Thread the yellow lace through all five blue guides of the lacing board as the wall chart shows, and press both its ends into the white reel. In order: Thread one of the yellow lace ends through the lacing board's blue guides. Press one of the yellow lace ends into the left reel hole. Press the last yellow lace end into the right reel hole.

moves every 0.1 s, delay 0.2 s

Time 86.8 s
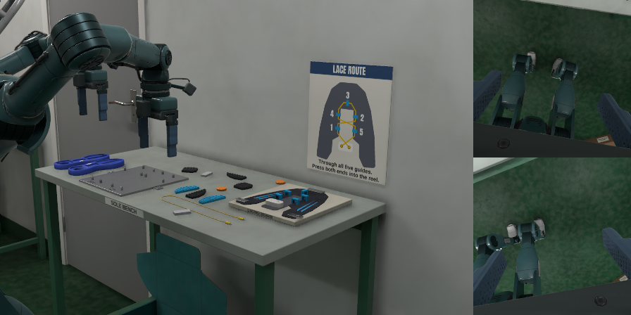C514 R452582579500600501565500424110e431515508 L400571642500600499564499423110e348528695

hold
B501499502
B503495506
B506490512
B510485518
B513481524
B516477530
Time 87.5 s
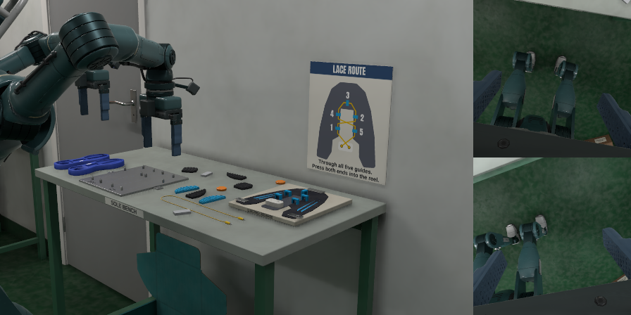C514 R456582581500600501567500425110e434515509 L401571643500600499566499425110e348528695

B518473535
B520470538
B522468541
B524466544
B525465546
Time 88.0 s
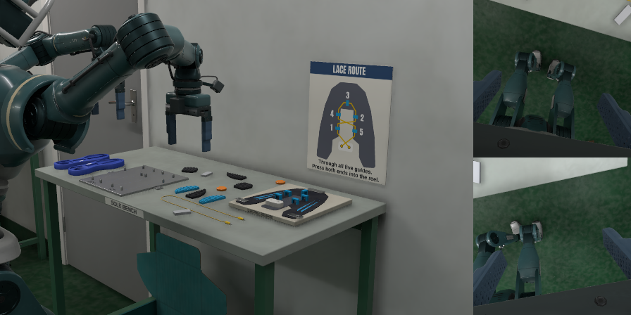C514 R472582592500600501575500434110e458515517 L410571646500600499575499434110e350528692

B525464546
B525464546
B524464546
B523466544
B522468542
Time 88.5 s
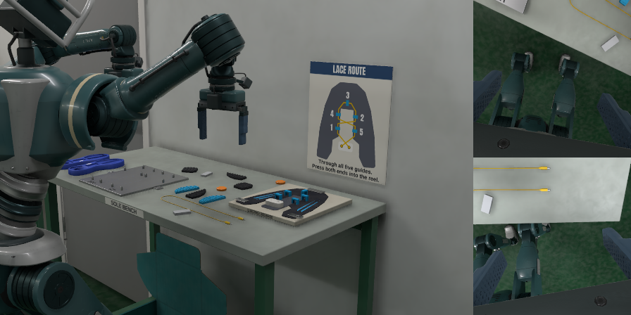C514 R491582611500600501586500448110e490515534 L421571654501600499585499448110e355528688

B521470538
B518473534
B516477530
B513481525
B510485519
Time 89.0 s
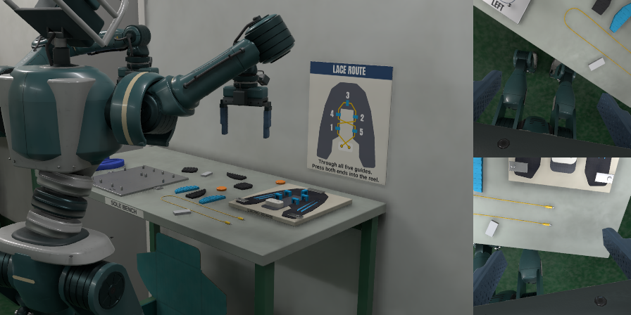C514 R505582629500600500592501461110e516515554 L429572661500600499592499461110e359528685

B506490513
B503495507
hold
hold
hold
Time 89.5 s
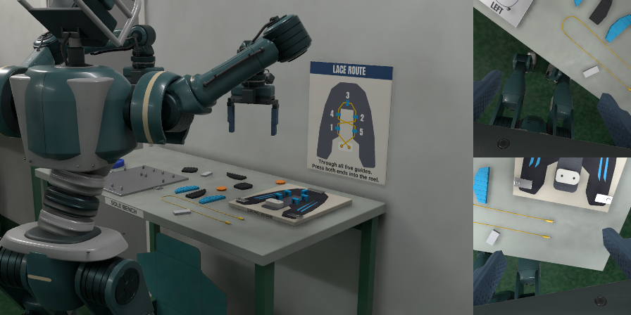C514 R509582637500600500594500467110e526515564 L432571664501600499594499466110e360528684

hold
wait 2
R501500499500502500500
R502500499500504500500
R502500498500506500500
R502500498500508500500
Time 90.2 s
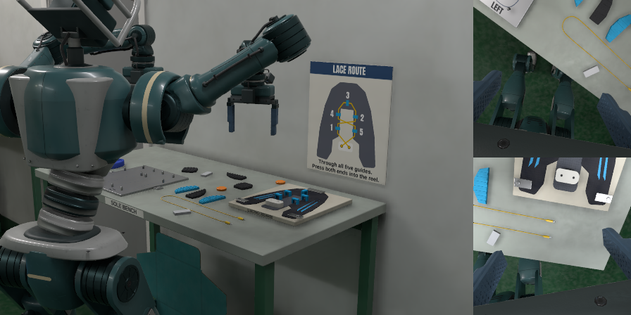C514 R509582636500600501594500465110e526515563 L432571664501600499594499466110e360528684

R503500497500510500500
R504500496501512500500
R505500495501514500500
R505500495501516500500e502506493
R505500495500518500500
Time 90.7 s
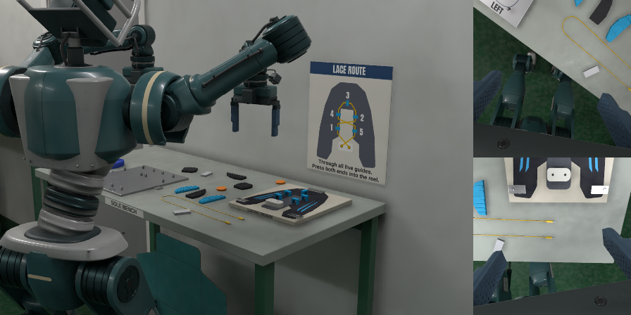C514 R511582635500600502585501448110e526516561 L432571664501600499594499466110e360528684

R506500494500520501500
R506500494501522501500
R506501493501523500500e501507490
R506501493500525501500e502508490
R506502493500526502500e502508490
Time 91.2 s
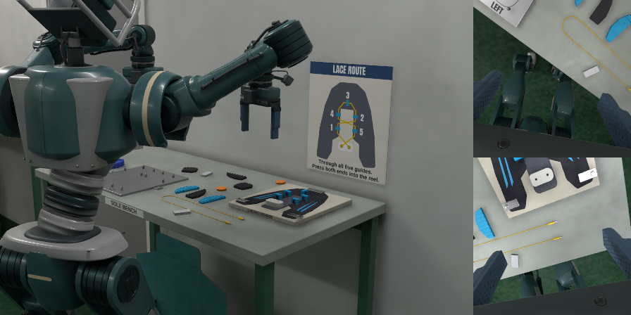C514 R514582632499600503560503420110e526518557 L432571664501600499594499466110e360528684

R505502493501527501500e501508490
R504503492501529501500e501509489
R505503493500530502500e502509490
R505503493500531503500e502510491
R504504493500532503500e501510490
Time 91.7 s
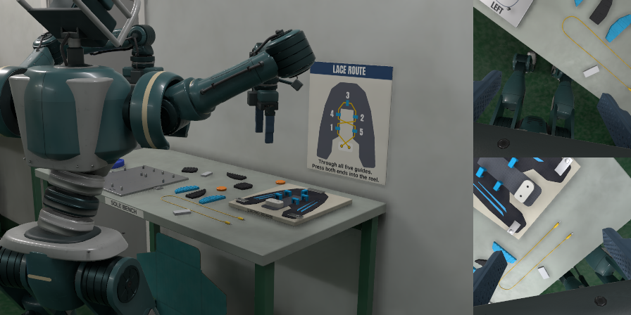C514 R517583628498600505513505401110e527523551 L432571664501600499594499466110e360528684

R502504493500533503500e501511491
R501505494500533503500e502512492
R501506495499534504500e503514493
R501506495499535504500e502513494
R501506496499535504500e502513494
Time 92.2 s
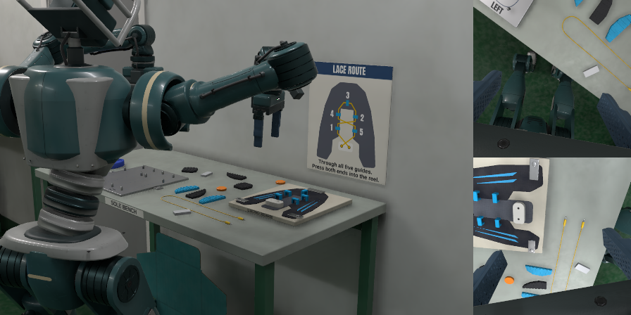C514 R518585624495600507453504412110e528529546 L432571664501600499594499466110e360528684

R499506497498535505500e503514495
R498506497498535505500e503515496
R497507498498535505500e503516497
R496507499497534505500e503513497
R496507500497534505500e503513500
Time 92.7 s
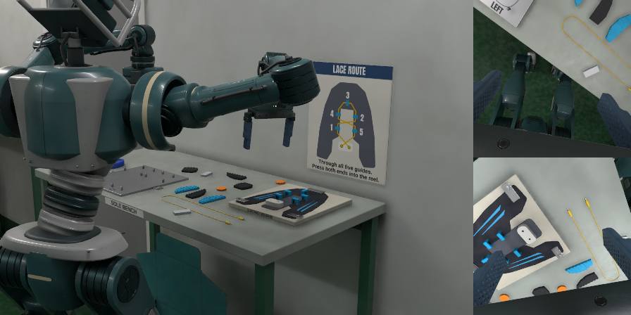C514 R518588622491599509409495460110e530536543 L432571664501600499594499466110e360528684

R495506501497534504500e504516502
R494506501496534504500e504515502
R494506502496534505500e503512503
R494506503496533505500e504514503
R493505503496532505500e504514505
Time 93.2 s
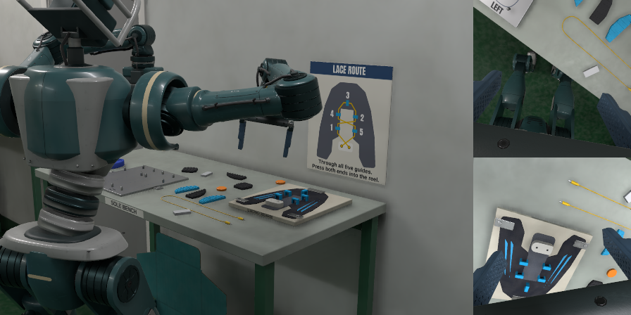C514 R516592623488599509404486523110e531544543 L432572664501600499594499466110e360528684

R493505504496532504500e503510506
R493505504495531504500e504510506
R493504504495530503500e504510508
R493503504495529503500e504509508
R493503504495528503500
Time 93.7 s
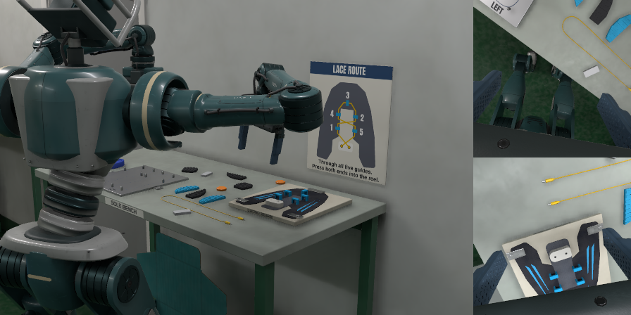C514 R512595625485598510435483574110e533550545 L432571664501600499594499466110e360528684

R493503505496528502500
R493503505496527502500
R494502505496525502500
R494501505496524502500
R494501504496524501500
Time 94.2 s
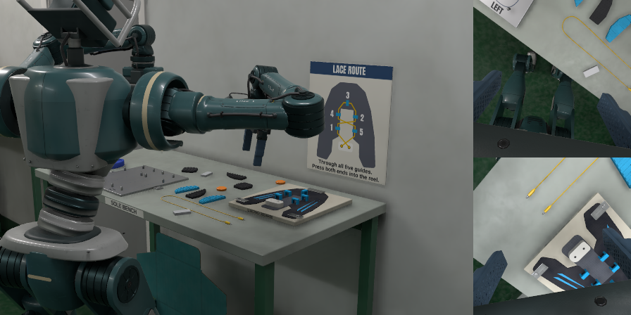C514 R508596627485598510482488598110e535554549 L432571664501600499594499466110e360528684

R494501504496523501500e503503509
R495501504496521500500e502500509 Le500498500
R495501504497519500500
R496500504497518500500
R496500503497518500500
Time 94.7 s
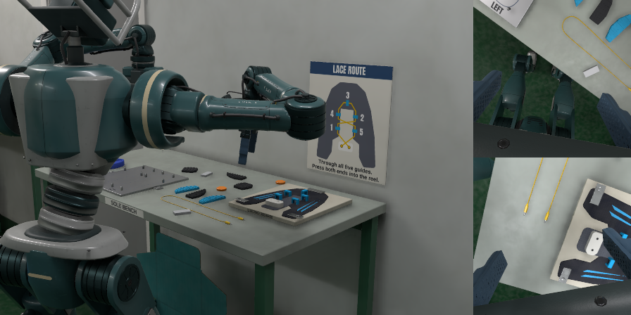C514 R505597629487599508524495597110e536556554 L432572664501600499594499466110e360527684

R497499503498516500500e501499506 Le500500499
R497499502498514500500
R497499502499513499500
R497501502499512499500
R498500502499511500500
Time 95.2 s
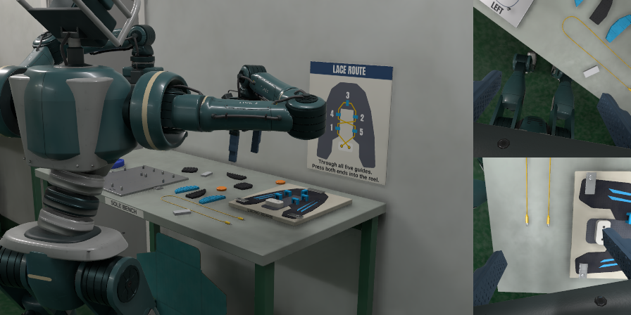C514 R503596631490599507552499585110e537557558 L432571664501600499594499466110e360528684

R499500502499509500500
R499500501499507500500e501497503
R499500501499506500500
R499500501500504499500
R500500500500502499500
